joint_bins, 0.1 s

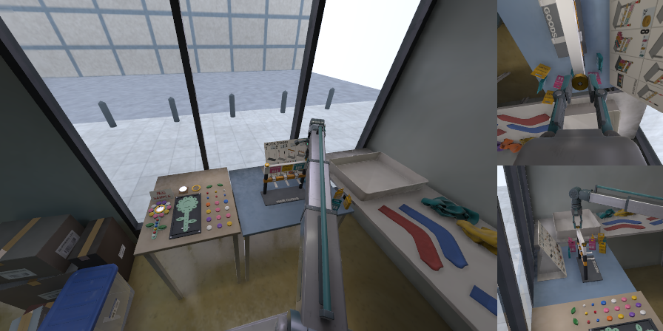R joints 28 100 209 209 0 -100 -110, 811 -408 227, 0 0 -100, 99 -15 -1, 27. Torso joints 619. Base. Camera 40 151 823, 78 -17 -60, -22 -98 0

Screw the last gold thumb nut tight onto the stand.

128 128 128 128 128 128 173 0 128 128 128 128
